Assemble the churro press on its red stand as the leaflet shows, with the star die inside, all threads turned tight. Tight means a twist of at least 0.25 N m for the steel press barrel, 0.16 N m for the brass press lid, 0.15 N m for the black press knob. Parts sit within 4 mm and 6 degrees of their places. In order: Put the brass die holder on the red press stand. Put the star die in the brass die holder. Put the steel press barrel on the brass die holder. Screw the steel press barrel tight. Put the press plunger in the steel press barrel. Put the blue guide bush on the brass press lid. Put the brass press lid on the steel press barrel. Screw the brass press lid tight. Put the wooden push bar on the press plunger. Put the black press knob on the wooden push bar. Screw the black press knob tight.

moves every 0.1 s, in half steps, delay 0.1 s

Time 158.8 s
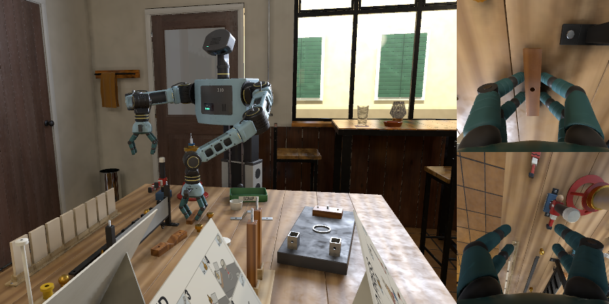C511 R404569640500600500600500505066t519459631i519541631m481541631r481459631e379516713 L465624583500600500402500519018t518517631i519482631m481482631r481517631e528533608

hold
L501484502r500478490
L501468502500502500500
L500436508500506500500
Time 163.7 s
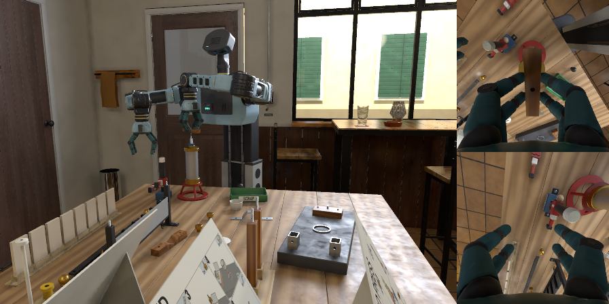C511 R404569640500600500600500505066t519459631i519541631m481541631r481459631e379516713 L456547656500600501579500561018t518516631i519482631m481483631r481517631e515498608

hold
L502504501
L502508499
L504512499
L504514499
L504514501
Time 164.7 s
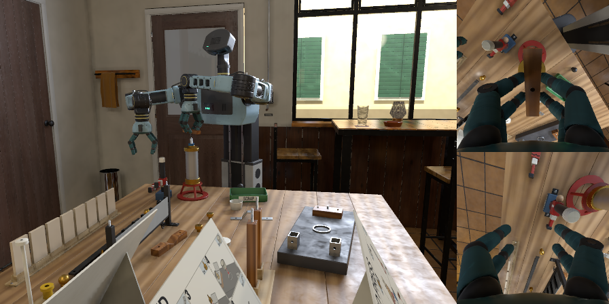C511 R404569640500600500600500505066t519459631i519541631m481541631r481459631e379516713 L457548656500600501579500561018t518517631i519482630m481483631r481517631e515499607

hold
hold
L504494501
L502490501
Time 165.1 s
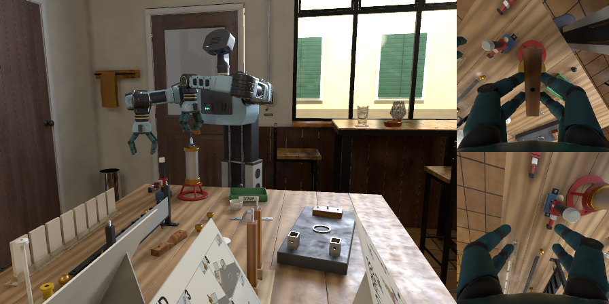C511 R404569641500600500600500505066t519459631i519541631m481541631r481459631e379516713 L457548656500600501579500561018t518517631i519482630m481483631r481517631e515499607

L502490501
hold
hold
hold
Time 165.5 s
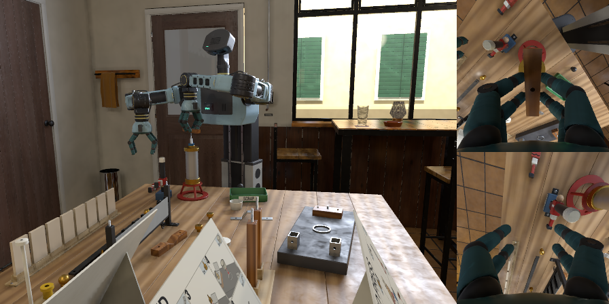C511 R404569640500600500600500505066t519459631i519541631m481541631r481459631e379516713 L457547656500600501579500561018t518517631i519482630m481483631r481517631e515499607

hold
L501504502
L501508504
L501512504
L501512502
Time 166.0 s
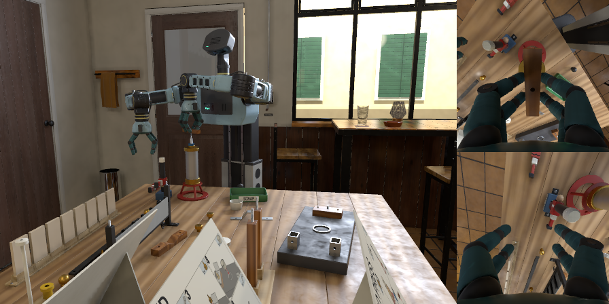C511 R404569640500600500600500505066t519459631i519541631m481541631r481459631e379516713 L456548656500600501579500561018t518517631i519482630m481483631r481517631e515499608

L501514502
L502498501
L502498501
hold
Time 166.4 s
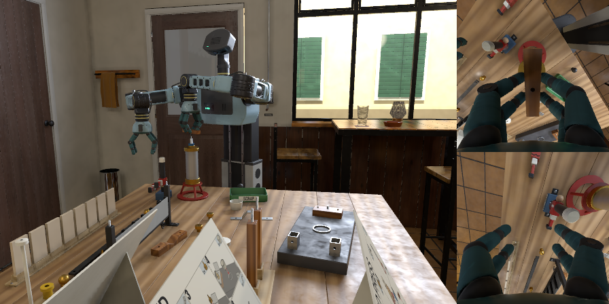C511 R404569641500600500600500505066t519459631i519541631m481541631r481459631e379516713 L456548656500600501579500561018t518517631i519482630m481483631r481517631e515499608

hold
hold
hold
L504494501
L502490501
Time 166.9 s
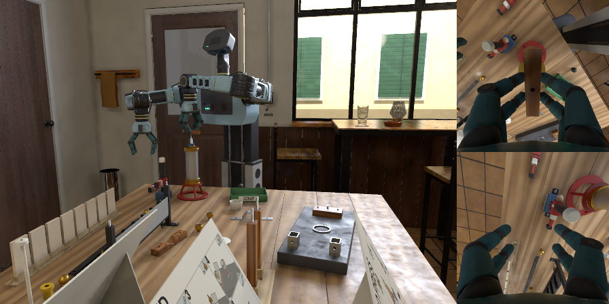C511 R404569640500600500600500505066t519459631i519541631m481541631r481459631e379516713 L456548656500600501579500561018t518517631i519482630m481483631r481517631e515499608

L502490501
hold
hold
hold
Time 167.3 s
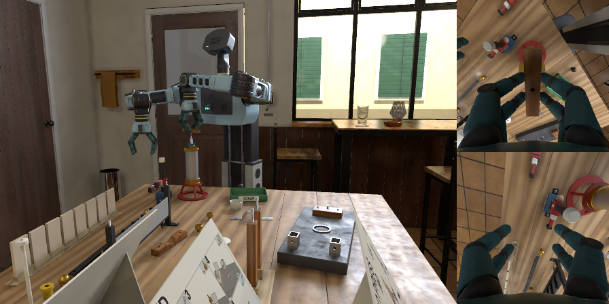C511 R404569640500600500600500505066t519459631i519541631m481541631r481459631e379516713 L456547656500600501579500561018t518517631i519482630m481483631r481517631e515499608

hold
L504502499
L505508497
L503512497
L502514499
L502514501
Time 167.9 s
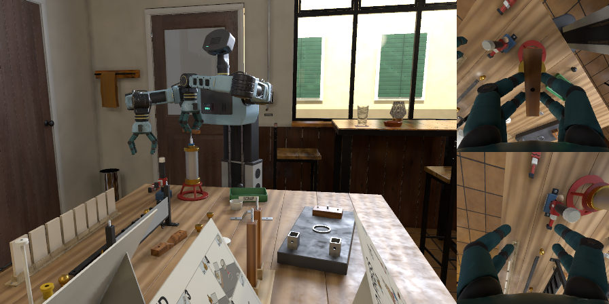C511 R404569640500600500600500505066t519459631i519541631m481541631r481459631e379516713 L456548656500600501579500561018t518517631i519482630m481483631r481517631e515499607

L504514501
L504514501
L504514501
L502514501
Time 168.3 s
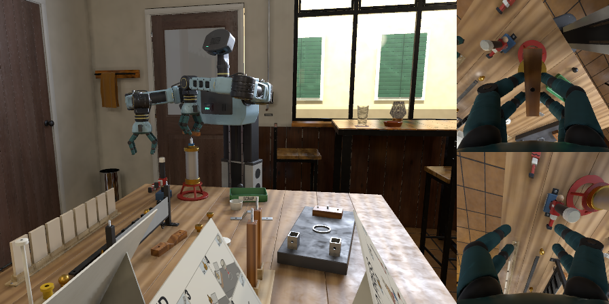C511 R404569640500600500600500505066t519459631i519541631m481541631r481459631e379516713 L457550656500600501579500561018t518517631i519482630m481483631r481517631e515501607

L502514501
L501514502
L501514502
L502510501
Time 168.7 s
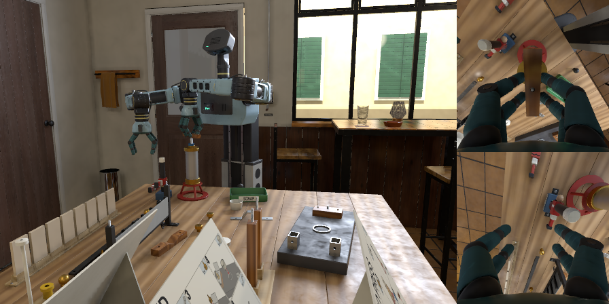C511 R404569640500600500600500505066t519459631i519541631m481541631r481459631e379516713 L456553656500600501579500561018t518517631i519482630m481483631r481517631e515502607

L504506501
hold
hold
hold
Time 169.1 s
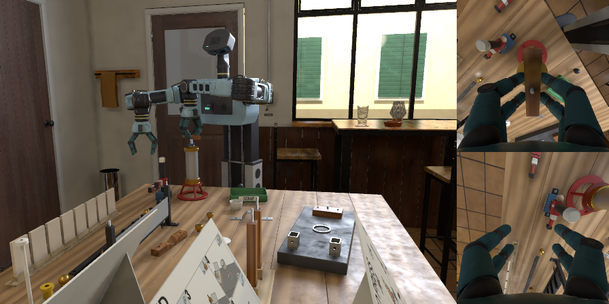C511 R404569640500600500600500505066t519459631i519541631m481541631r481459631e379516713 L457554656500600501579500561019t518517631i519482631m481482631r481517631e515502607

L502498501t500493498i500512496m500512496r500488496
Lt500501500i500501500m500501500r500501500
Lt500502500i500498500m500498500r500502500
Lt500504500i500496500m500496500r500504500
Lt500507500i500492500m500492500r500507500
Lt500507500i500492500m500492500r500507500
Li500496500m500495500r500505500
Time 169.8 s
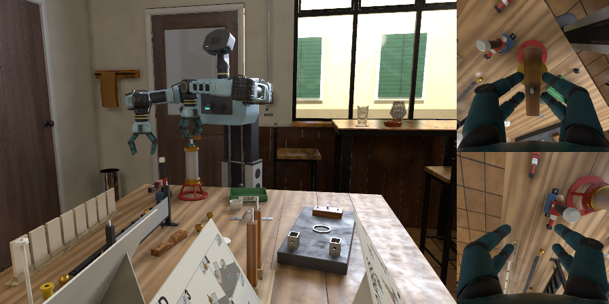C511 R404569640500600500600500505066t519459631i519541631m481541631r481459631e379516713 L456554656500600501579500561032t518524631i519475631m481476631r481524631e515502607

hold
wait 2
R499498512 L502486501t500503500i500497500m500497500r500503500
R493496525 L504472501
R482494549500502500500 L510452495498498499500
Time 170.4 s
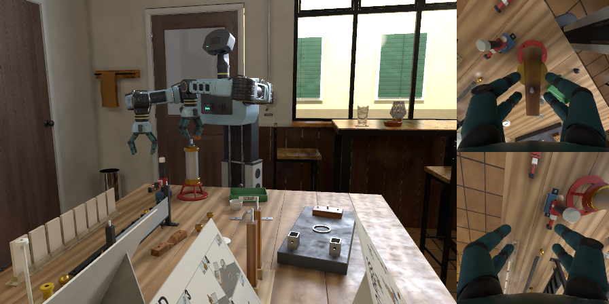C511 R404569641500600500600500505066t519459631i519541631m481541631r481459631e378516714 L457553656500600501579500561038t518528631i519473631m481473631r481527631e515501607

R470492575 L520440483498490499500
R460488601500504500500 L539440459498466499500
R452486621 L560450436500438500500
R447486632502504501500 L580476413500406500500
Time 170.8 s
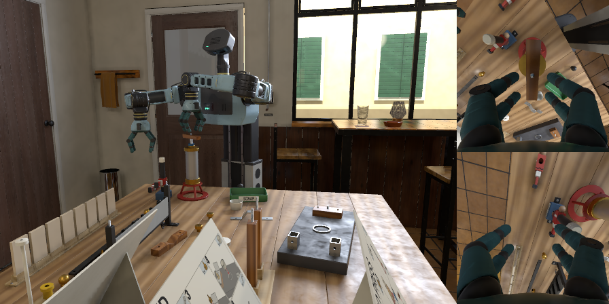C511 R398568654500600499600500504066t519459631i519541631m481541631r481459631e375515730 L460544652500600500573500569042t518529631i519471631m481471631r481529631e523498605

R446486634 L592506398500384500500
R451488625502504501500 L598542399501370498500e644520492
R458488609 L599570410501364498500e641530503
R468490582 L592598433501362498500e626540512
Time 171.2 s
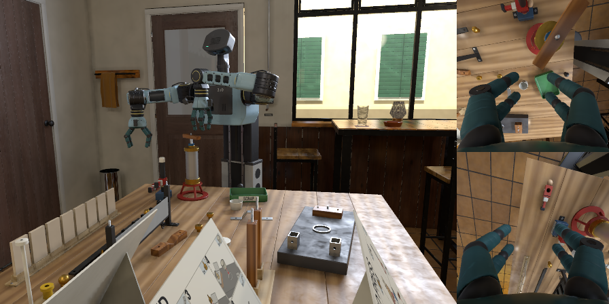C511 R389566674499600499600501502066t519459631i519541631m481541631r481459631e375512753 L474546636499600501517500598042t518529631i519471631m481471631r481529631e546500603

R479494556502502499500 L586618456499360498500e608544517
R489496532 L578634477499360498500
L572640490499360498500
L566642494500362500500
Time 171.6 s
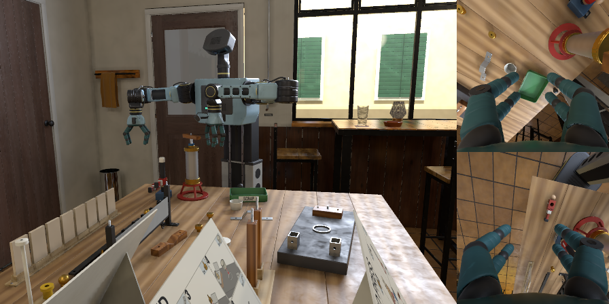C511 R386565684500600499600500501066t519459631i519541631m481541631r481459631e377510760 L488565628500600500442500581042t518529631i519471631m481471631r481529631e562508606

L562640493500364500500
L558628488498366499500
L549610483498372499500
L536584483498394499500
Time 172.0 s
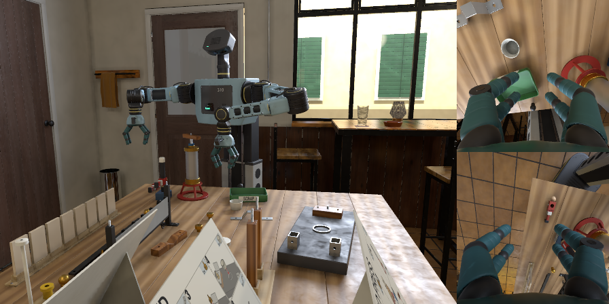C511 R386565684500600500600500501066t519459631i519541631m481541631r481459631e377510760 L497588627500600501401500517042t518529631i519471631m481471631r481529631e571516611

L524556488498422499500
L515530492498454499500
hold
L504504501
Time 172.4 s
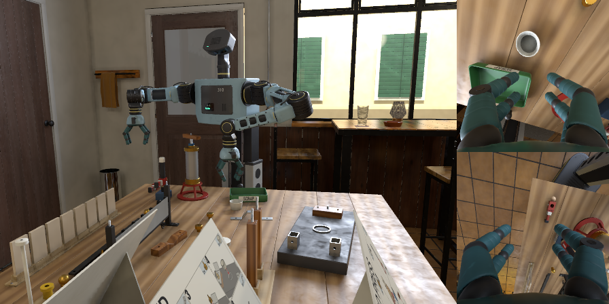C511 R386565684500600500600500501066t519459631i519541631m481541631r481459631e377510760 L501597624501600500403501474042t518529631i519471631m481471631r481529631e573519612

hold
hold
hold
B498498502
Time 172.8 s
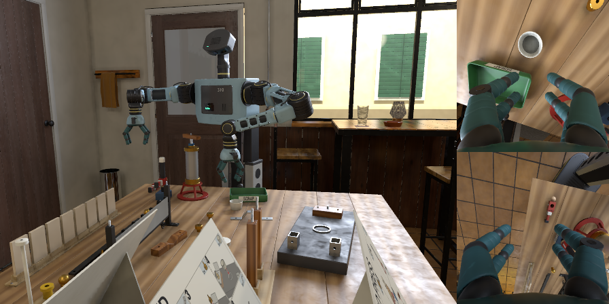C511 R386565684500600500600500501066t519459631i519541631m481541631r481459631e377510760 L501597624501600500404501473042t518529631i519471631m481471631r481529631e573519612

B491491509
L501498502499500502500 B481481519
B472472529
B465464536
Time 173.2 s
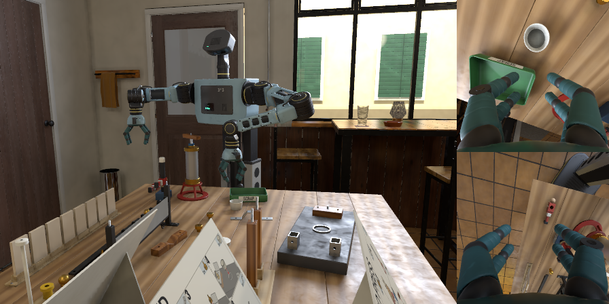C511 R386564687500600500600500506066t519459631i519541631m481541631r481459631e373510764 L505597634500600500405500468042t518529631i519471631m481471631r481529631e577519626

B460458542
B458455545
B458455545
B461458543
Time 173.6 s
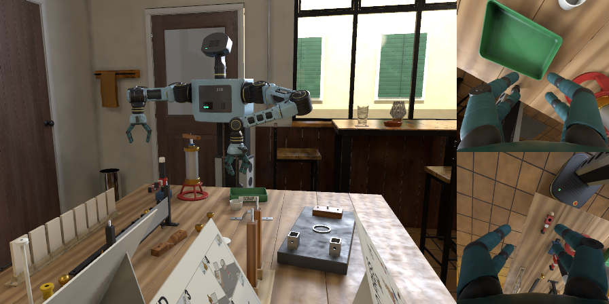C511 R385565699500600500598500519066t519459631i519541631m481541631r481459631e363510771 L510597661500600500410500456042t518529631i519471631m481471631r481529631e582519662

L501502498 B465464538
B471471531
B479479522
B488488512
